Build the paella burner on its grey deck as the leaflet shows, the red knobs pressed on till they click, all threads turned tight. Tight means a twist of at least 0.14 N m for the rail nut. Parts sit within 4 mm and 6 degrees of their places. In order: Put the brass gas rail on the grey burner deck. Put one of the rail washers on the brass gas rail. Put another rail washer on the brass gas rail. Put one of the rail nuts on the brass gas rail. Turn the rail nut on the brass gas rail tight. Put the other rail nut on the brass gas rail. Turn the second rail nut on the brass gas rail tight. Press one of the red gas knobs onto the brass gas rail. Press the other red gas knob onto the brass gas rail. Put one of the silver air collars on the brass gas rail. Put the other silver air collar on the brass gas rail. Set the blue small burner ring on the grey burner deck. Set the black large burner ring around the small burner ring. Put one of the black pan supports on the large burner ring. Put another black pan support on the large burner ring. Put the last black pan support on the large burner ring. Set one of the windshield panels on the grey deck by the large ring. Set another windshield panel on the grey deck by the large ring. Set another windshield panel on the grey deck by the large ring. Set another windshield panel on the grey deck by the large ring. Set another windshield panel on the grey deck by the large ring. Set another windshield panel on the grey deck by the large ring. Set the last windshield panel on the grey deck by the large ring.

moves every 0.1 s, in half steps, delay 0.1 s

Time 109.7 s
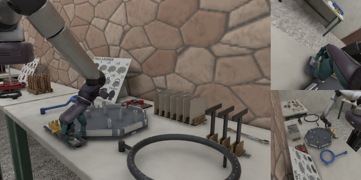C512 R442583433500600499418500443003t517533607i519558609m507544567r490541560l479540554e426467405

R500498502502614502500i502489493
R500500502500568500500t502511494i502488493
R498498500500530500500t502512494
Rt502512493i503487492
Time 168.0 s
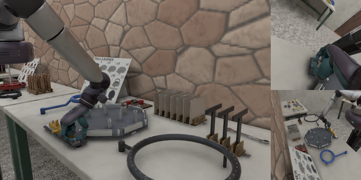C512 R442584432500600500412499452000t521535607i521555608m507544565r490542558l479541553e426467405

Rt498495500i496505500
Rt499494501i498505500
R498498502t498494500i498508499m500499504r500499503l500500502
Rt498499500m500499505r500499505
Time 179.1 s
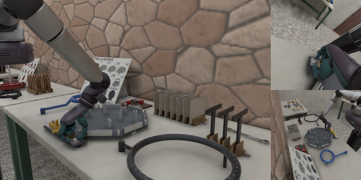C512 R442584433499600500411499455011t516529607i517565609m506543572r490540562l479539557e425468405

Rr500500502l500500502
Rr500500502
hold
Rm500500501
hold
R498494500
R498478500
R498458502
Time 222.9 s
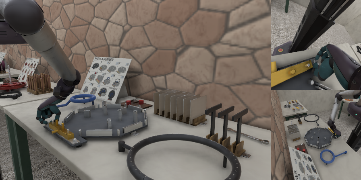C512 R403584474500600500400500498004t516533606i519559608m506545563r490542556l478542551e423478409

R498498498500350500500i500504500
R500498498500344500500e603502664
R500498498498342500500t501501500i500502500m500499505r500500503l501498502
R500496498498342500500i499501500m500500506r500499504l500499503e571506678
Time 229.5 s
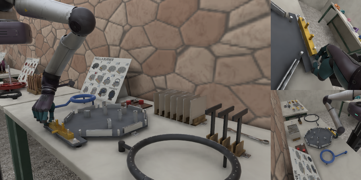C512 R402584474500600500487500401001t518535606i518557609m507543569r490540561l479540555e450478453

R498496500500660500500m500500497l500500498e413500322
R500496500500662500500m500500497r500501498l500501498
R500496500500664500500e372504330
R500496500500656502500m500501498r499501499l500501499
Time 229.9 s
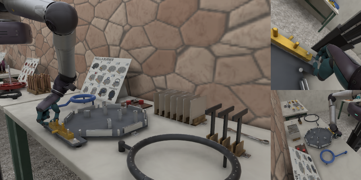C512 R402584475500600500418501443001t518534606i519556609m507543565r490541558l479540552e439478427

R500496500500616502500
hold
Rt502517491m500501499r500501499l500501499
R498496498
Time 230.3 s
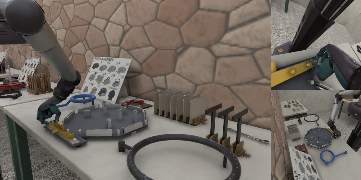C512 R403584475500600500400500508001t518535606i519556609m507544563r490541557l478541551e422478408

hold
R498496498500502500500
hold
hold
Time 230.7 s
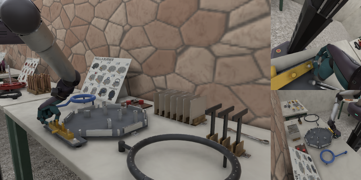C512 R403584475500600500401500512001t517535606i518556609m507545562r490542556l478542551e421478407

R498496498500496500500t502513493i503486490r500501500
R498496498500486500500t501505498i501495497
R496498498500446500500t500499500i500501500r500499500e549502543
R496498496500400502500t500496501i500503500r500499500
R496498498500366502500t500494501i500505499e613500625
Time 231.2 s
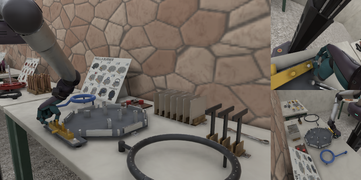C512 R403584474501600500400501504002t518534606i518557609m507545562r490543556l478542551e423478409

R498498498500350500500t500494500i499508499m500499505r500499504l500498503
R500498498500344500500i499505499m500498507r500499503l500499503e605500664
R500496498500342500500t500501500m500499508r500499507l501498506
R500496498500342500500i500499500m500500506l501499503e573502677
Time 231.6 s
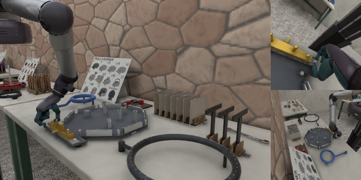C512 R402584474500600501425500434012t517527606i518565608m507544567r490541559l478540553e441477430

R500496498500348500500m500500504
R500496500500390498500m500500503r500500502l500500502
R500496500498436498500r500500502
Rr500500502
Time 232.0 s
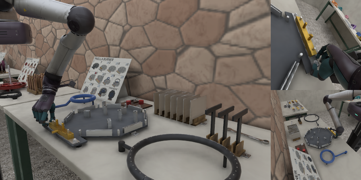C512 R402584474499600501495501400010t518529607i518564608m507543573r490540564l479539557e451478456

Rl500500502
R498498498500498500500
hold
Rt500505500i501495500
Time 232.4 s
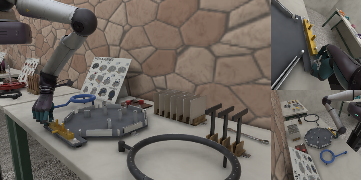C512 R402584474500600500507500400009t518529607i518564608m507543574r490540566l478539559e452478460

Rl501500500
Ri500495500
Rt500498500i500495500
Rt500498499i500499500
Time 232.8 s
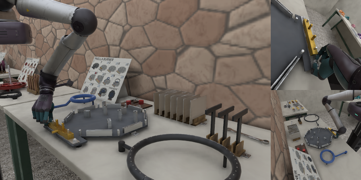C512 R402584474500600500507500400004t517532607i518559608m507543574r490540566l479539559e452478460

Rt501506496i501494496m500500499r500500499l500500499
Rt502514493i503488492m500500497r500500497l500500497
Rt502518490i504484489
R500498500500508500500t501517491m500500497r500500497l501500497e496502484
R502498500500548500500t501518491i502482489m500500497r500500497e490496439
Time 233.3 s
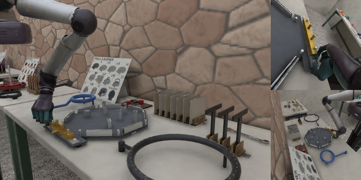C512 R402584474500600500506500400003t519533606i521558608m507544572r490540564l479539557e452478460

R498498500500596500500m500500497r500500497l501501498
R498498500500634500500m500500497r500500497l500500498e454496346
R498500502500652500500
R500500502500660500500t501518490m500500497r500501497l500500498e413502322
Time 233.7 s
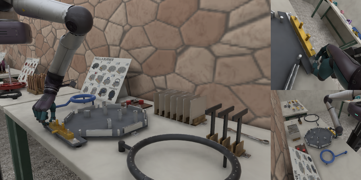C512 R402584474500600500468500405003t518533607i518558608m507544568r490540560l479540554e449478447

R500500502500662500500
R500500502500664500500t501518489m500500497l500501498e372504328
R502500500500656500500m500501498r499501499
R502500500500616500500
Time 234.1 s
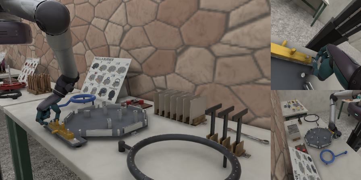C512 R402584475500600500407500462003t518533607i518558609m507544565r491541557l479540552e435478420

hold
Ri504482487m500501499r500501499l500501499
hold
hold
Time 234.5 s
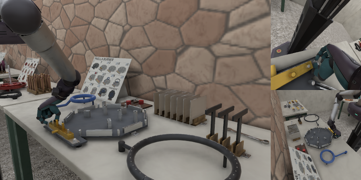C512 R403584475500600500401500511003t516533607i518558609m507545563r490542557l478541551e422478407

hold
R498500498500498498500t503514493i503486491
R498500498500486498500t501505498i501495498
R498500498500446500500t500499500i500501500e551502545
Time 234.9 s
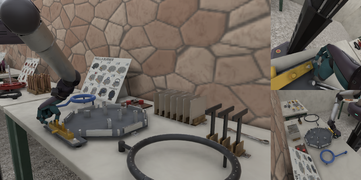C512 R403584475500600500401500512004t517533607i518558609m507545563r490542556l478542551e421478407

R498500496500400500500t500496501i500503500
R496500498500366500500t500494501i500505499e616500627
R496498498500350500500t500495501i500504500
R498498498500344500500t500499499i499504500m500499502r500499502l500499501e605500664
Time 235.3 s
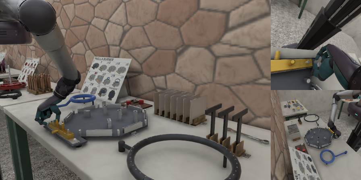C512 R402584474500600500404500471009t517529607i518561608m507545563r490542556l478542551e432478418

R500496498500342500500t500502499m500498506r500499504l501498505
R502496498498342500500t501502499m500498507l500499504e570504676
R502496498498350500500m499499507r500499506l501498504
R500496500500390498500m499500505l500499504
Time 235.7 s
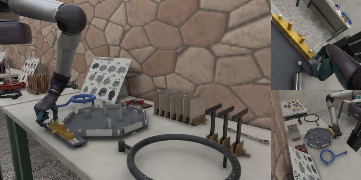C512 R402584474499600501459500409010t517529607i517565608m507543568r490541560l478540554e448477443

R500496500500436498500t500501500i500499499m500501504r500499505l501500504
Rr500500502
Rr500500502
Rl500500501
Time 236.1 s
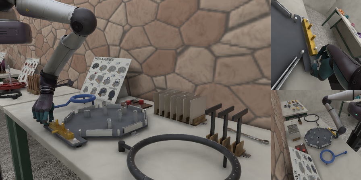C512 R403584474500600500506500400010t517530607i518564608m506544574r490540565l479539559e451478459

hold
Rt500505500i501495500
hold
Ri501495500
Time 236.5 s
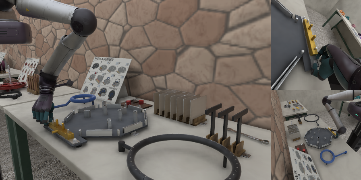C512 R403584474500600500507500400006t517532607i518562608m507544574r490540566l479539560e451478460

Rt500498500i500495500
R498498498t500497499i500495500
Rt500502498i500497498
Rt501510495i502492494m500500498r500500497l500500498
Rt502516492i503486490m500500497
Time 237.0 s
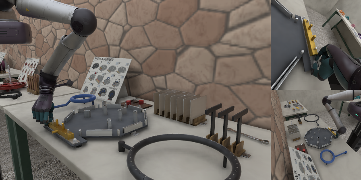C512 R403584474500600500507500400004t517531606i518557608m507544574r490540566l479539560e451478460

R498498500500508500500t502517491i503485490m500500497r500500497l501500497
R498498500500548500500t502518490i503483490m500500497r500500497
R498498500500596500500m500500497r500500497l501501498e474496388
R498498500500634500500t503518490i503483489m500500497r500500497l501500498
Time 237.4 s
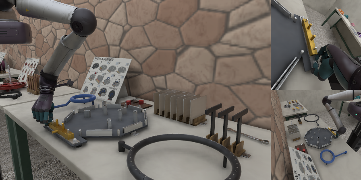C512 R402584474500600500501500400002t517534606i519557607m507544570r490540563l479539557e451478458

R498500502500652500500m500500497r500500497l500500498e434500326
R498500502500660500500
R498500502502662500500t503518489m500500497r500501497l500500498e391504324
R500500502502664500500
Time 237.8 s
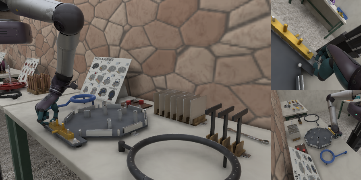C512 R402584474500600500432500427002t517534607i518557608m507544567r490540559l479540554e443478434

R500500502500656500500m500500497l500501498e362506347
R500498500500616500500
R500498500m500501499r499501499
hold
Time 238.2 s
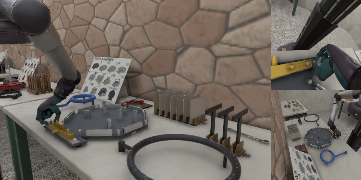C512 R403584475500600500400500500002t516534607i518557608m507544563r490541557l479540552e424478410

Rr500501499l500501499
hold
Rt503514492i503486492m500500499r500502499l500501499
Rt503509495i502491495r500501499
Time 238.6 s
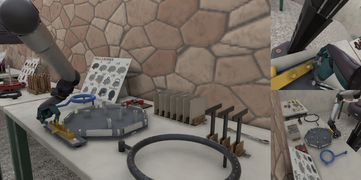C512 R403584475500600500401500512003t516534607i518557608m507545563r490542556l478541551e421478407

R498500498500498500500t501503498i501497498r500499500
R498500498500486500500t500499500i500501500m500500501l500499501
R498500498500446500500t499496501i499503500
R496498498500400500500t500494501i499505500e594500591
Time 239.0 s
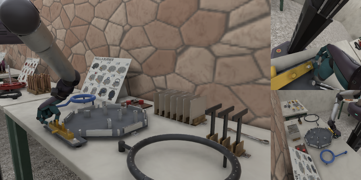C512 R403584475500600500401500510003t517533606i519558608m507545562r490542556l478542551e421478407

R498498498500366500500t500494501i499506500m500499505r500499504l501499504
R498498500500350500500t501499499m500498507r500499503l501499503
R500498498498344500500t501502499i500502500m500499507r500499506l501499506e606502666
R500496498498342500500m500500506
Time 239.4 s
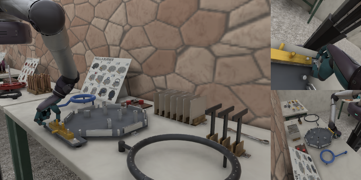C512 R402584474500600501413501452012t517527607i518564608m507544568r490541559l478540554e437478423

R500496498498342500500l500499504
R502496498500350500500r500500502l500500502e552504672
R500496500500390500500r500500502
R500496500r500500502
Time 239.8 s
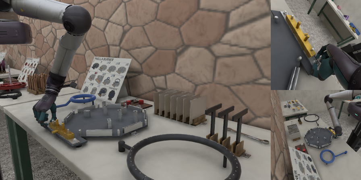C512 R402585474499600500479500402010t517530607i518564608m507544573r490540563l478539559e450478451

Rm500500501r500500502
hold
hold
hold
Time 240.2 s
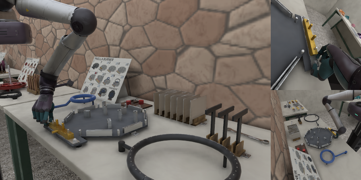C512 R402584474499600500506500400009t517530606i518564608m507543574r490540566l479539559e451478459

Rt500505500i500495500
hold
Ri501494500
Rt500498500i501494500
Ri501494500
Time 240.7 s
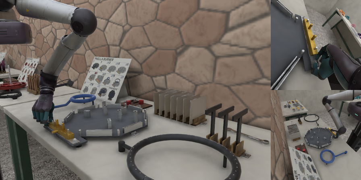C512 R402584474499600500506500400004t517533607i518560608m507543574r490540566l479539559e451478460

Rt501502498i501497497
Rt502511494i502491493m500500497r500500498l500500498
Rt502517491i503486489r500500497l501500497
R498498500500524500500t502517491i503484489m500500497
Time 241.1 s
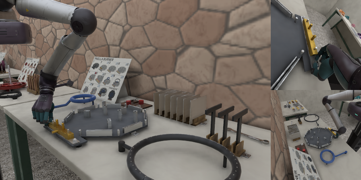C512 R402584474499600500506500400003t518533606i519558608m507544574r490540565l478539559e451478459

R498498500500572500500t501518490i503482488m500500497r500500497l501501498e481498415
R500498500500618500500m500500497r500500497l500500498
R500498500500646500500m500500497l500500498e445496335
R500498500500658500500i503482488m500500497r500500497l500500498e424500325
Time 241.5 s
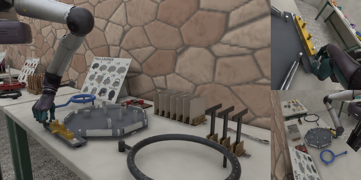C512 R402584474499600500478500402002t519534606i519558608m507544569r491540562l479540556e449478450

R502498500500662500500
R502498500500662500500m500500497r500501497l500501498e384502329
R502498500500664500500
R502498500500638500500e372504368
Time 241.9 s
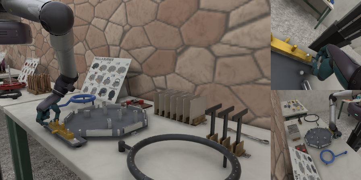C512 R402584475500600500412500453002t519534606i519557609m507544566r491540558l479540553e437478424

R502498498500590500500i504482487m500501498r499501499l500501499
R500498498500546500500
hold
Rr500501499l500500499
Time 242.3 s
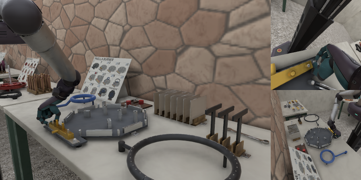C512 R403584475500600500400500510002t519534606i518557609m507545563r490541557l478542552e422478408

hold
hold
R498498496500496500500t500509495i502490494
R498498496500484500500t501500500i500499500l500500501
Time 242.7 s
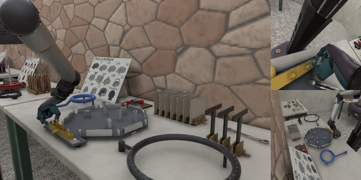C512 R403584475500600500401500512002t519534606i518557609m507545563r490542556l478542551e421478407

R498500496500444500500t500498500i500502500
R496500496500400500500t500495502i499504500e592500589
R496498496500366500500t500494501i499508499m500499503r500499502l500500501
R498498500500350500500t499495500i499506499m500499506r500498506
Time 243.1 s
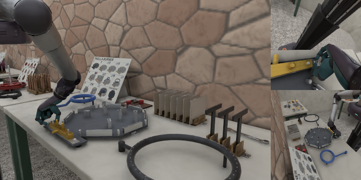C512 R402585474500600500402500480007t518530607i518561609m507545563r490542556l478542552e427478413

R500496498500344500500t499500499i500502499m500500506r500500505l501498504e605498662
R500496498500344500500m499500506r500500503l501499503
R500496498498342500500m499500505r500500502l501498505e570506674
R500496498500350498500t500501500m500500504r500500502l501499504
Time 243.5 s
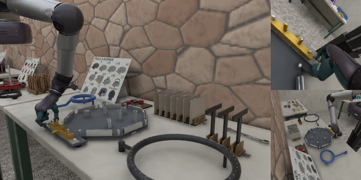C512 R402585474499600501450500414010t518529607i518564608m506544571r490541562l478540555e445478436

R500496500500390498500r500500502
R500496500r500500502l500500502
R500498500500474500500r500500502
R498498498
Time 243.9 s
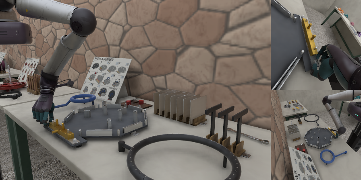C512 R403584474500600500505500400010t518530607i518564608m506544574r490541565l479539559e451478458

hold
Rr500499501
Rt500505500i501495500
hold
Ri500495500
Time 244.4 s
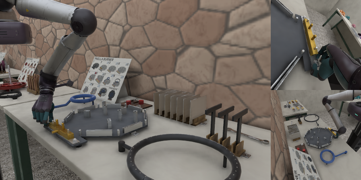C512 R402584474499600500507501400008t518531607i518563608m507544574r490540566l479539560e451478459

Rt500498499i500495500
Ri500497500
Rt501505497i501494497m500500499r500500499l500500499
Rt501512494i502490493m500500497r500500497l501500497
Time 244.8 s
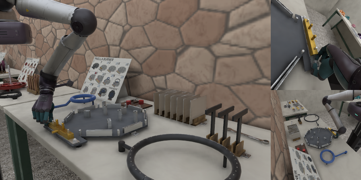C512 R402584474499600500507500400005t517531606i518558608m507544574r490540566l479539560e451478459

Rt501508497i502493496
R498498500500508500500t501508497i502491495m500500497r500500497l501501497
R498498500500548500500m500500497r500500497
R498498500500596500500t500508496m500500497r500500497l500500498e473498390
